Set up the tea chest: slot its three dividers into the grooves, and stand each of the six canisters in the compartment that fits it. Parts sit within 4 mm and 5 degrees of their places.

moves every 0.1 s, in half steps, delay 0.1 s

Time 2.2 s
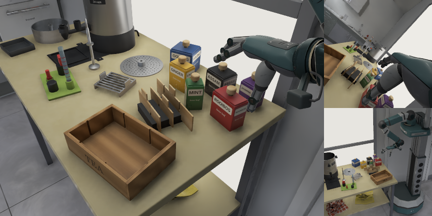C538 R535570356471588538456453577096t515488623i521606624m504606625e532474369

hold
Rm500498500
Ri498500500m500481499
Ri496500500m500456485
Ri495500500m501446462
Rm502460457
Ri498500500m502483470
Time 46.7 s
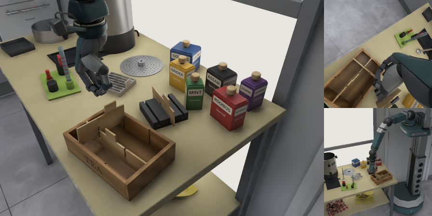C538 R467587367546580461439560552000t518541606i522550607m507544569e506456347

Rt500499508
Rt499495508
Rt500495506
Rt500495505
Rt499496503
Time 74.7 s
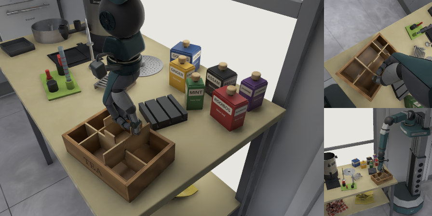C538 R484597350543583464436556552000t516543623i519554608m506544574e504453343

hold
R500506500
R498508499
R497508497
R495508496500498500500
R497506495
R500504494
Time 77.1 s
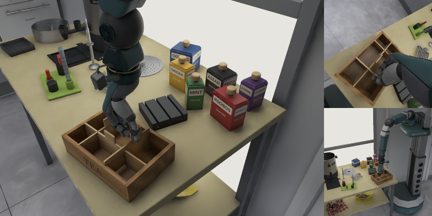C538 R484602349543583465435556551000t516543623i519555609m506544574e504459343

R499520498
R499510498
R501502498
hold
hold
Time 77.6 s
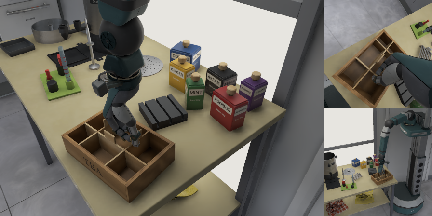C538 R484604349543583465435556551000t516543623i519554608m506544574e504460342

Rt505490502i500499500
Rt510482501i500499500
Rt510482501
R500500500t504482500i500501500
Rt496485500
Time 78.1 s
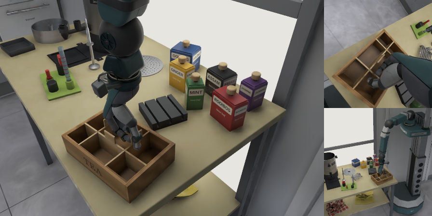C538 R484605349544583465435556551010t526524624i519554608m506544574e504460342

Rt494492500
Rt493499500
Rt494504500
hold
hold
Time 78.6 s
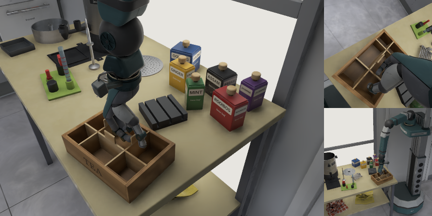C538 R484605349543583465435556551015t517519624i519554608m506544574e504460342

R497486503t499502500
R494470505
R495450503503496505500
R498436499506492508500
R501424496511486514500
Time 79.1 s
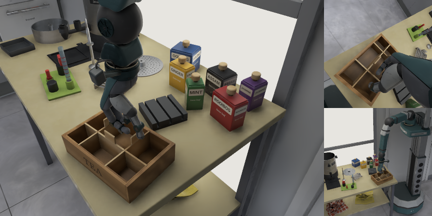C538 R483596349542585468432553551013t516521624i519554608m506544574e504451342

R504424495512482516500
R503438497511484514500
R502456499507490511500
R500478500505496506500
hold
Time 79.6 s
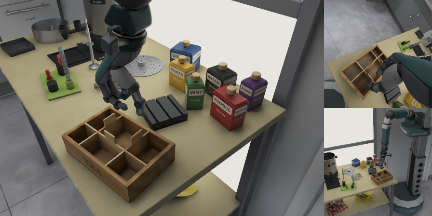C538 R483582349535591479421540546013t516521624i519554608m506544574e505436341

R500500500
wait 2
Rt499496501i500503504m500500504
Rt499487501i498520515m499503520
Rt500477501i500538517m498524542
Rt501474498i502543509m499549544
Rt501481497i505527501m501556527
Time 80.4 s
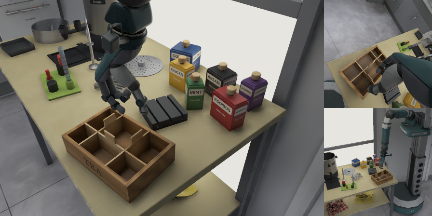C538 R483582349535591479421541546051t515504626i518584626m505555609e505436341

Rt500488498i505511499m502533508
Ri504505499m502517500
Rm501508500
Rm500506500
R502498501501502502500t500514502i500489501m500489500
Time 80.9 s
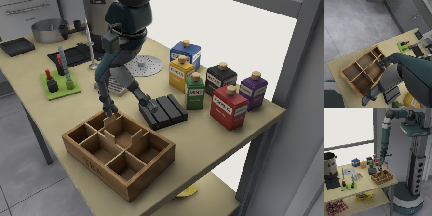C538 R483582349535591479421541546096t515488623i524605625m507605626e505436341

R503494503501508504500t500516502i500488501m500489500
R511490512502516509500i500488500m500489500
R520488523504524514500i500490499m500489499
R529490534504530516500i500489500m500489500
R537492543504534516500i500489500m500488500
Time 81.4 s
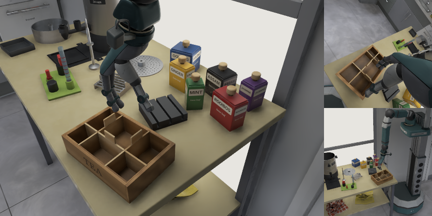C538 R485580352525594477425534557068t516505627i524587625m506588625e508434344

R541494550504534516500t500502498i500495500m500495500
R544496555504534514500t500507499i500496500m500495500
R547498560504534514500t500510500
R550500561504534514500t500501500i500497500
R552502562505534512500t500504500i500496500m500496499
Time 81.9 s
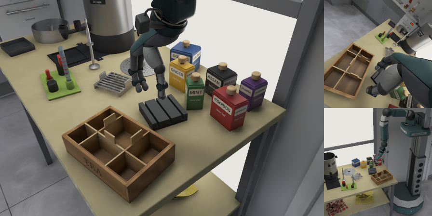C538 R495579366505597476443522579051t516512625i524578625m506579625e517434355

R552502564505534512500t500501500i500499500m500499500
R552504564505534512500t500506500i500498500m500498500
R554506564505534512500t500503500i500502500m500501500
R554508564506534514500m500501500
R552510564508534515500
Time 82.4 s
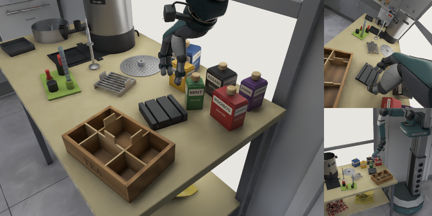C538 R507580382487597481467514593046t516516625i524576625m506577625e529438367

R551512559508532515500
R550514557508532515500
R545516551507532517500
R541518544509530517500
R531516530509524517500
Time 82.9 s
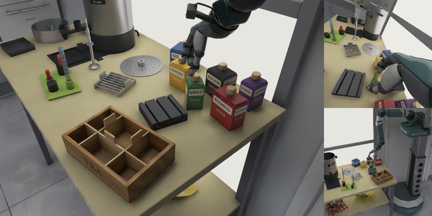C538 R518583396469595493495505600047t516516625i524578625m506577625e539446374

R520514518508518515500
R510508507505510510500
hold
hold
R500502500500500500500
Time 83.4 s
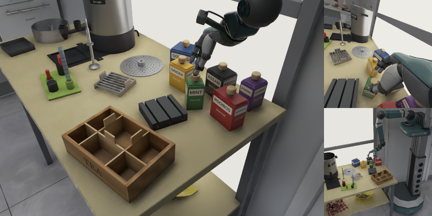C538 R521585400460592502506500600047t516516625i524578625m506577625e541451376

hold
R502508501t499505500i500495500m500495500
R502522501
R502534501t500505500i500495500m500495500
R502538501t500505500i500495500m500495500
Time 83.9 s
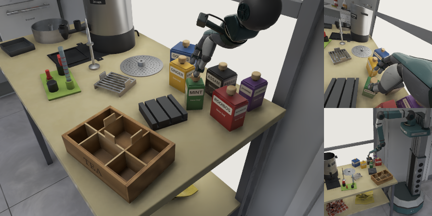C538 R522589400460592502506500600038t515520625i524573625m506573625e541455376

R502530501t500504500i500495500m500495500
R502516501t500504500i500495500m500495500
Rt500505500i500495500m500495500
Rt500505500i500495500m500495500
Rt500505500i500495500m500495500
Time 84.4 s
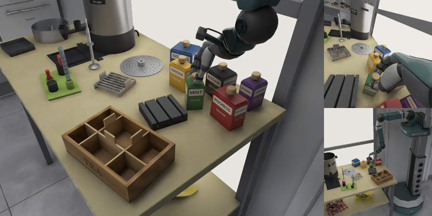C538 R522594400460592502506500600024t515526625i524566626m506566625e542459376

Rt500505500i500495500m500495500
Rt500500499i500494500m500499500
Rt500503499i500499499
Rt500508498i499498499m500497499
Rt501513497i499497498m500496498
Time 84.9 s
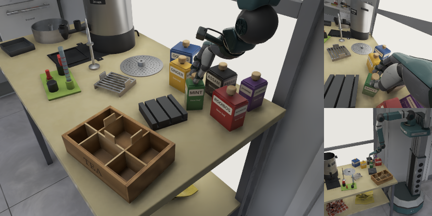C538 R522594400460592502506500600019t515528625i524561625m506563625e542459376

R500500500501498498500i499496499m500495498
R498500499500492494500i499495499
R496498501500484485500
R496498501500478479500
R496498501500476479500
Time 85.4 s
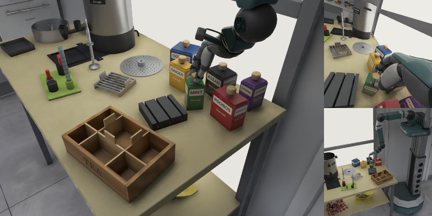C538 R522594400467594500498500600017t515530624i524561626m507563625e541457376

R498498501501480484500t501511497i499495498m499494498
R498500501501486490500
hold
Rt501512497
R502500501500500500500
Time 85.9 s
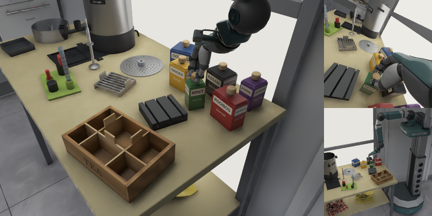C538 R521594400477597497486500599017t515530624i524561625m506562625e540455376

hold
R500498500499502502500
R500494500500508506500
R502484501499514510500
R504474499498518514500
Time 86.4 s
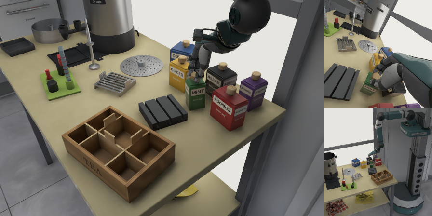C538 R521593400474597497489500599017t515530624i524561625m506562625e541454376

R501460498498514512500
R495444496500504506500
R476442484502492501500
R447452467501482498500
R425464452501476498500
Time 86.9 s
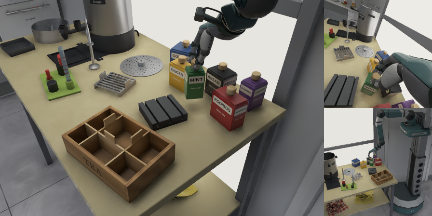C538 R518581398468595498493499600017t515530624i524561625m506562625e537443373

R414470447501472498500
R410474444501472498500
R410476444500474500500
R411478442500474500500
R409478441500474500500
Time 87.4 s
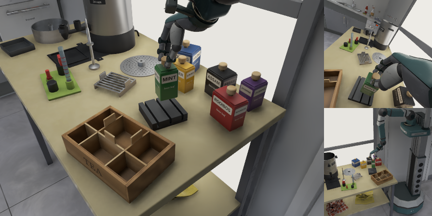C538 R497574385471595492470499595017t515530624i524561625m506562625e523436362

R407480441500474500500
R409482443500474500500t500511497
R409484441500474500500
R409486441500474500500
R407486441502476501500
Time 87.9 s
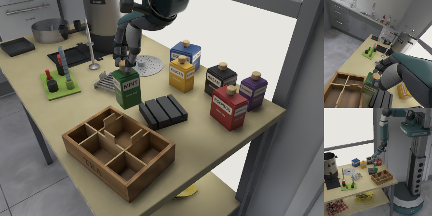C538 R474569370475596486448499586017t515530624i524561625m506562625e511432348

R409490441502476501500
R416496445500478500500
R432502454501482498500
R454508467500488500500
R478512483502494501500
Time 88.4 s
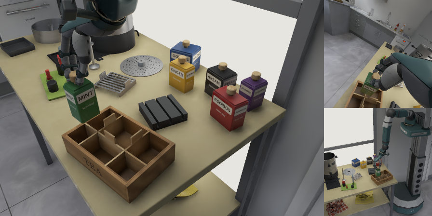C538 R454568357479596483433499574017t515530624i524561625m506562625e504434337

R493514494
R500514500
R500512500
hold
R501502498500500500500
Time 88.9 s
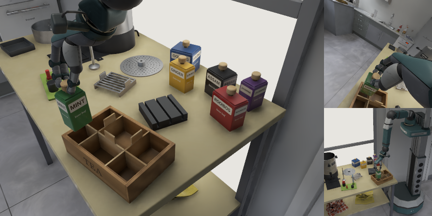C538 R452572356479596483432498573017t515530624i524561625m506562625e503437337

hold
hold
R501508502
R501520502501498498500
R502530501
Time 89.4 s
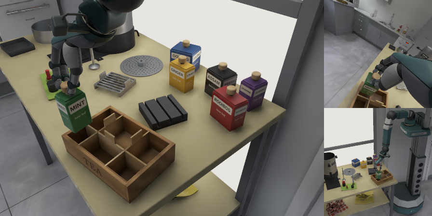C538 R452573356479596483432498573017t515530624i524561625m506562625e503439337

R500532500
R500526500
R500518500
R500514500
R502514501
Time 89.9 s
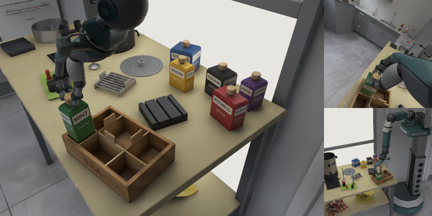C538 R452580356480596483431498573017t515530624i524561625m506562625e502445338

hold
hold
Rt500511497m500493497
hold
R500502500
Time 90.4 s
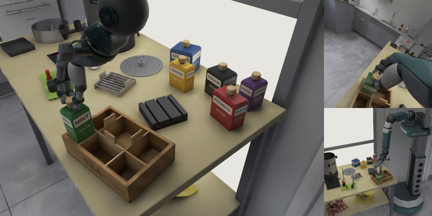C538 R452581356480596483431498573017t515530624i524561625m506562625e502446338

R499514502
R501528504
R503540505
R503542503
R504536501500502500500
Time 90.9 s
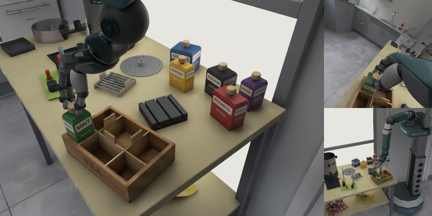C538 R453588356480596483432499573017t515530624i524561625m506562625e501453338

R501524502
R501512502
hold
hold
hold
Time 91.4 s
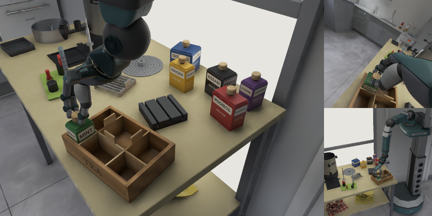C538 R453592357479596483432498573016t515530624i524561625m506562625e502457339

R500498500t500508498i500496499m500495498
R500496500t500503500i500499500m500498500
R500490500t500499500i500501500m500501500
R500484500t500497500i500503500m500503500
Rt500495500i500505500m500505500
Rt500486499i500515500m500515499
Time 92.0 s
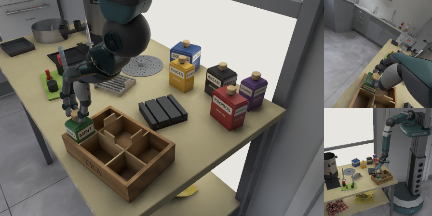C538 R453590357479596483432498573022t515527625i524563625m506565626e502454339

Rt500489500m500513500
Rm500508500
hold
R500498500
R500486500
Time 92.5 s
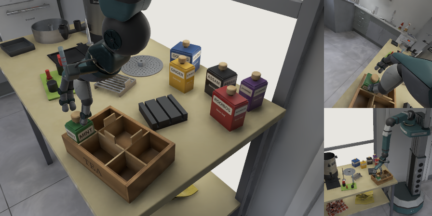C538 R453590357479596483432499573047t515515625i524577625m506578625e502454339

R500468500
R516462517499506502500
R541466544497518503500
R561478567496526505500
R569486577496528505500
